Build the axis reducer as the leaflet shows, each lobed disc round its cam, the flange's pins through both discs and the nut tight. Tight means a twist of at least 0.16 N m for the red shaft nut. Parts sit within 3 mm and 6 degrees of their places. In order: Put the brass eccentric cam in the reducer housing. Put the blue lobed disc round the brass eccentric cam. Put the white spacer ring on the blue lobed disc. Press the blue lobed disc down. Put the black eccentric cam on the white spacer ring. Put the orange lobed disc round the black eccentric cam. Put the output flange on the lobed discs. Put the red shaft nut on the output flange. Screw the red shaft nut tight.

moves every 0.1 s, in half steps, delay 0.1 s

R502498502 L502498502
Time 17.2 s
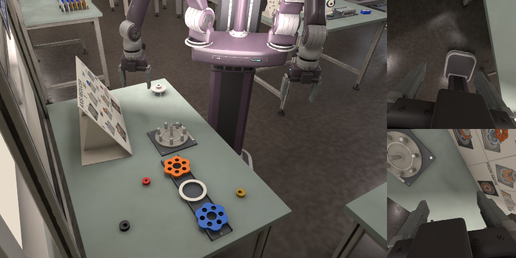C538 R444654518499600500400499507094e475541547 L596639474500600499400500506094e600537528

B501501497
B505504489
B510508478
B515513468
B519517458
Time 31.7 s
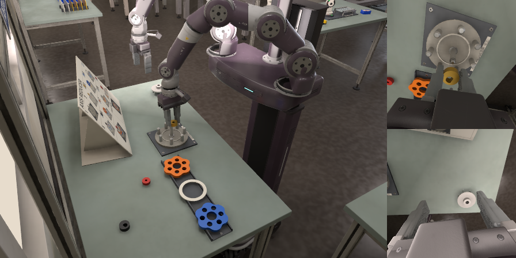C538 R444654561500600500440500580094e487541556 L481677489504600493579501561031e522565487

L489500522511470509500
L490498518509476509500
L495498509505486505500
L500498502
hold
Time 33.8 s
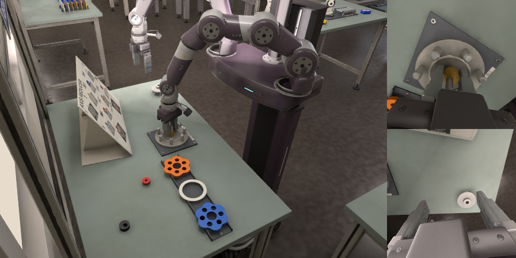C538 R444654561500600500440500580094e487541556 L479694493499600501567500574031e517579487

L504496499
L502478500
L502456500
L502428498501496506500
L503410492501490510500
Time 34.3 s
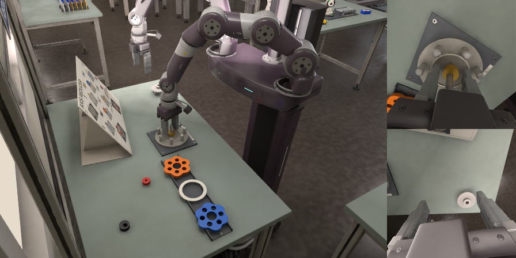C538 R444654561500600500440500580094e487541556 L479688493499600501567500574044e520571486

L515426464502480512500
L527458434502470512500
L531484419502466512500
L532500415500464512500
L533508417500466512500
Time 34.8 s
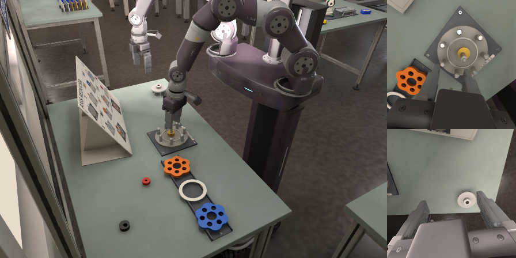C538 R444654560500600500440500580094e487541556 L484675478486599501547506588044e528558476

L533510417500466512500
L533510417500464512500
L533510419500464512508
L533510419500464512500
L532510415500464512500
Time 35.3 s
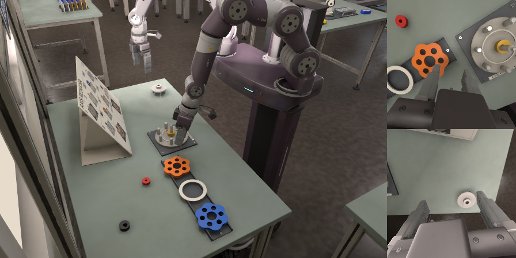C538 R444654561500600500440500580094e487541556 L492678457476597495516509598052e532558463

L532510415498466512500
L532510415498466514500
L533512417500464514500
L533512417500464512500
L533512419498466512500
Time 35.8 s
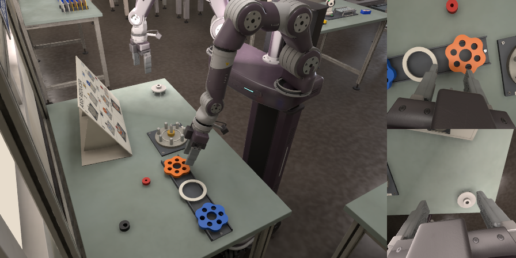C538 R444654561500600500440500580094e487541556 L500681435467593486482508598052e537562450

L533510417496464513500
L535510416496464513500
L535512416498464514500
L534512414496466515500
L534512412496466515500
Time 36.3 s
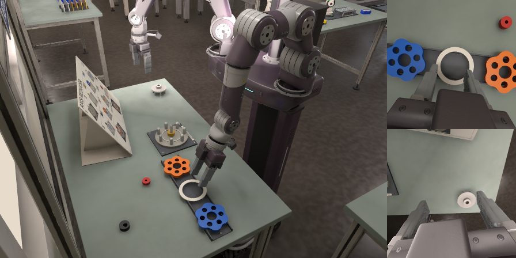C538 R444654561500600500440500580094e487541556 L509685410462588472448505585052e544567437

L536512412496466515500
L536510414496466515500
L529508431495474511500
L520506453497482508500
L511502476497490505500
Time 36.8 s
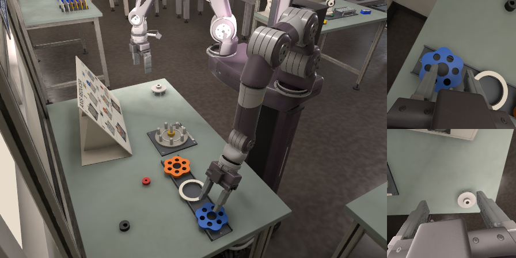C538 R444654560500600500440500580094e487541556 L516687391461583461429500571052e550573426

hold
L504498499
hold
hold
hold
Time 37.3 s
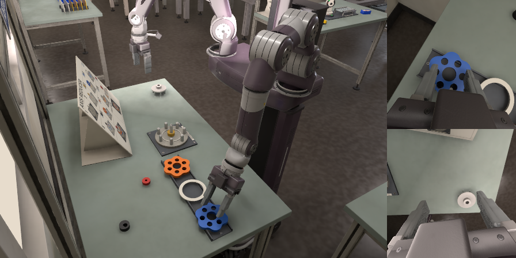C538 R444654560500600500440500580094e487541556 L517688389461582458427500568052e550573426

hold
L497510496500502500500
L495522491500504500500
L497526492
L500524500
L502516502
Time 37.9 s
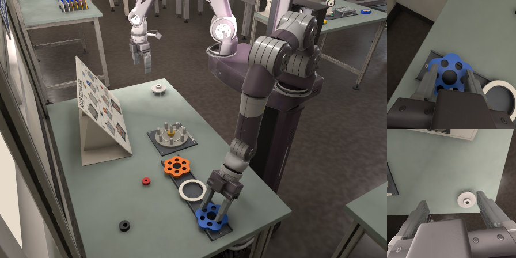C538 R444654560500600500440500580094e487541556 L516692388460582459428500570052e549579424

L502506502500500502509
hold
L502502502
hold
L502500500
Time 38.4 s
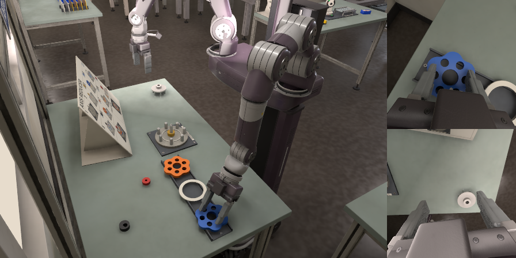C538 R444654561500600500440500580094e486541556 L516694388460582459428500570057e549580424

L502488500
L502476500
L500478500
hold
hold
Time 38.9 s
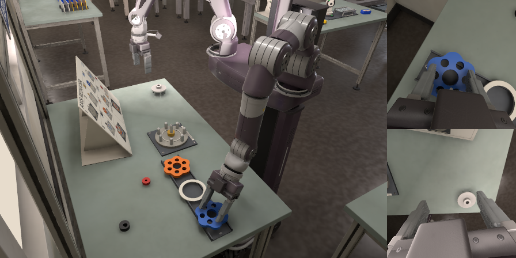C538 R444654561500600500440500580094e487541556 L516691388460582459428499570058e550576425

hold
L502480500500498500500
L501460506
L494444527502496498500
L485440553
L475458578502500498500
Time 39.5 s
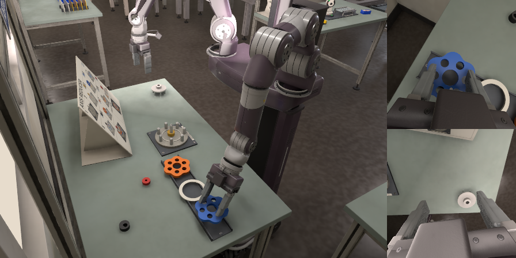C538 R444654560500600500440499580094e487541556 L515682392461583459427499568059e549566431

L467478594502506498500
L465488598504508497500
L465488598502508500500
L465488598502510500500
L466488602502512500500
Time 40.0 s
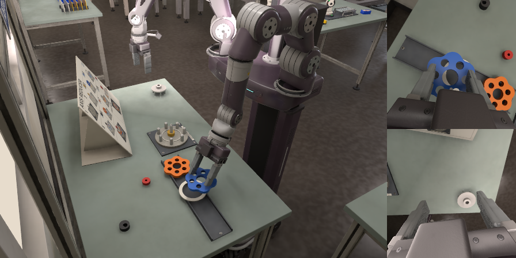C538 R444654560500600500440500580094e487541556 L505676417461584462430500572059e541560449

L466488602502512500500
L466488600500512500500
L464488600500512500500
L464488600500514500500
L466488600500514502500
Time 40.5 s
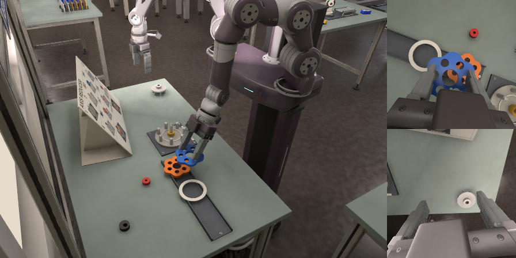C538 R444654561500600500440500580094e487541556 L495673444458584466438500578059e535557468

L466488600500512502500
L464490600500512502500
L464490600500512502500
L465492598500510502500
L465494596499508504500
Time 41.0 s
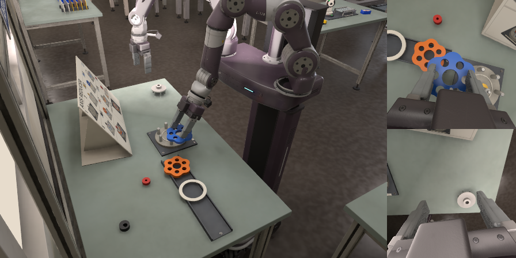C538 R444654561500600500440500580094e487541556 L485671471453583470447500584059e532557487

L470500585499508504500
L478506570
L484524547502506502500
L492542527
L498546512
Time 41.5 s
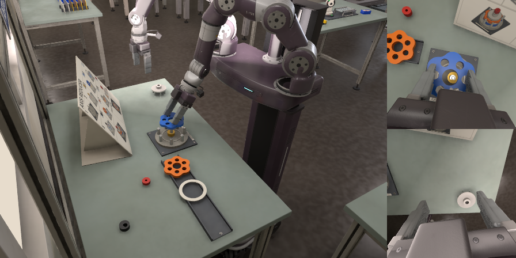C538 R444654561500600500440500580094e487541556 L478675490450582472451500587059e529564498

L503540504500502502500
L504524499
L504506499
hold
hold
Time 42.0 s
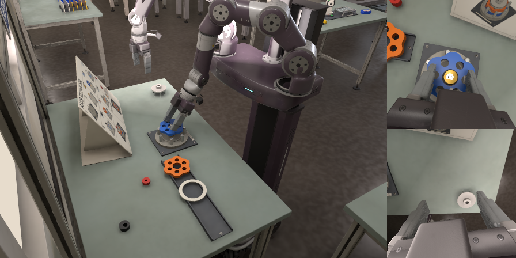C538 R444654561500600500440500580094e487541556 L478682491450582473452499588059e527569499

hold
L500502502505500493500
L499506504508500487500
L498510502507500489500
L498510498
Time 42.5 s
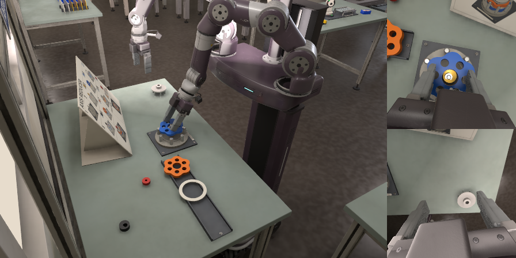C538 R444654561500600500440500580094e487541556 L478683491455586476452499588059e526569498

L500512498497500505500
L504512499493500509500
L502508502489500508500
L503508504484502504500
L503508504
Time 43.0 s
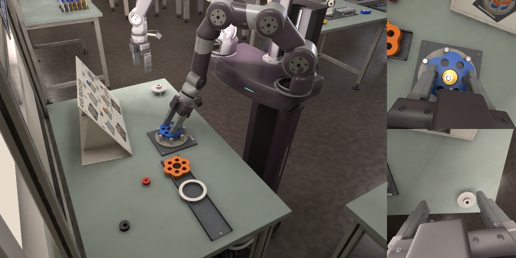C538 R444654561500600500440500580094e487541556 L478687492452582470452504588059e525574502

L502506502
L504502499500500500500
L506502497502500502500
L504504497511500507500
L502504500518500510500
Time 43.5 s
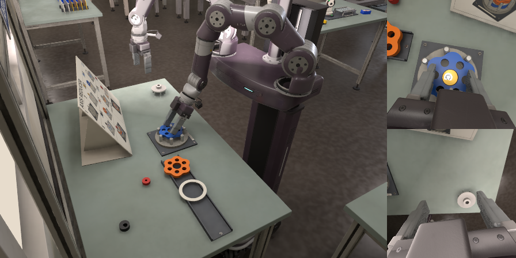C538 R444654561500600500440500580094e487541556 L478688491449581471452501588059e526575501

L502502500509500505500
L502498500498500498500
L504498499495500497500
L504500499
hold
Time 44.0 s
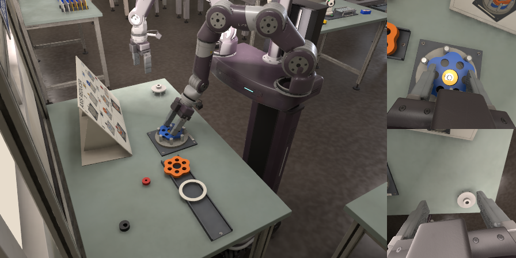C538 R444654561500600500440500580094e487541556 L478688491449582473452499588059e526575500

hold
L502508500
L502516500
L502512500
hold
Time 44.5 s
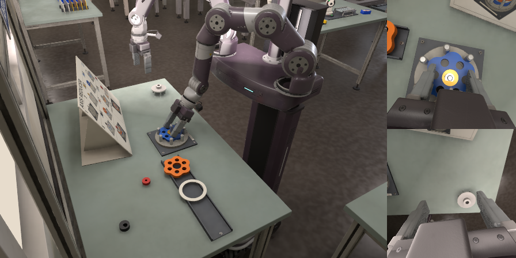C538 R444654561500600500440500580094e487541556 L478691491449582473452499588059e525577501

hold
L504498499500500500490
L504494499500500500490
L502478500
L502458500502500500503
L503442504507506495500
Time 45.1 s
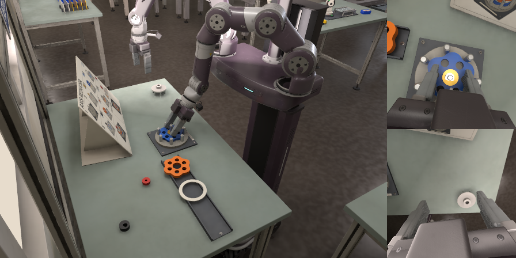C538 R444654561500600500440500580094e487541556 L478688491449582473452499588049e526573500

L505434503516514488500
L509440489524514483500
L516454471528512482500
L523476448526508482500
L530494427520504483500
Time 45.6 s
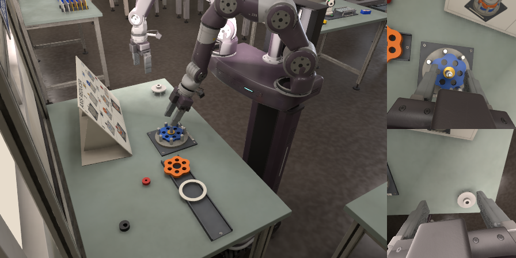C538 R444654561500600500440500580094e487541556 L480674488457590494461488591052e533558484

L536508408508500483500
L540514399498498484476
L540520395494496483500
L538522398494496483500
L538522408494496485500
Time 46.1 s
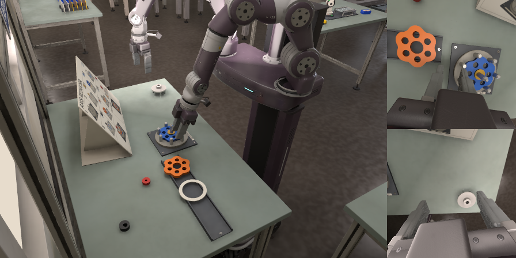C538 R444654561500600500440500580094e486541556 L488676463472596497459491591028e533559467

L535518416496496486500
L533518421498496488500
L534520423498496488500
L536520422498496488500
L537520416500496486500
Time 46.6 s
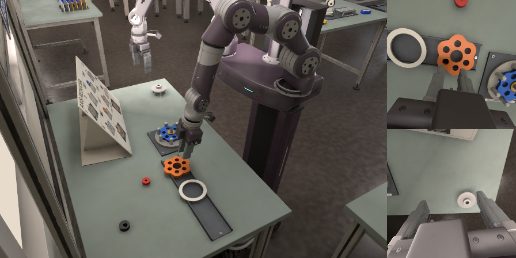C538 R444654561500600500440500580094e487541556 L496681441484599495455497589028e529561451

L537522404502496486500
L536522400504496485500
L536522400506496485500
L531516419505498489500
L522512442503500494500
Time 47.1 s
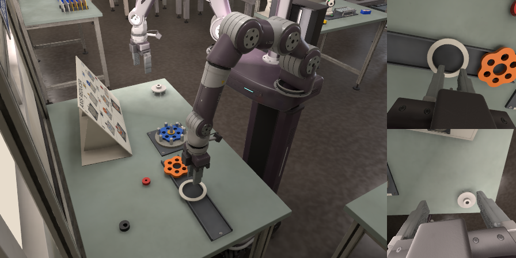C538 R444654560500600500440500580094e487541556 L505687415498600499452499588028e533569433

L514506468501500496500
L507502489
hold
hold
hold
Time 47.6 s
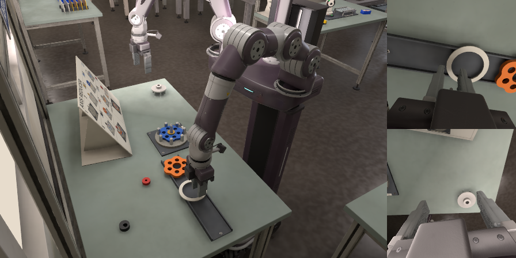C538 R444654561500600500440500580094e487541556 L508688409500600501452500588028e534571430

hold
L501520496
L503538492
L503540494
L502528498498500502500
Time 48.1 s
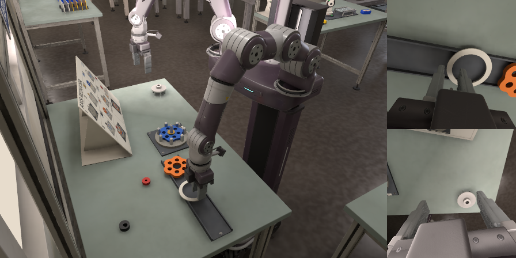C538 R444654561500600500440500580094e487541556 L508694408500600501452500588028e533576429

L502516500
hold
L502500500
L502500500500500500472
hold
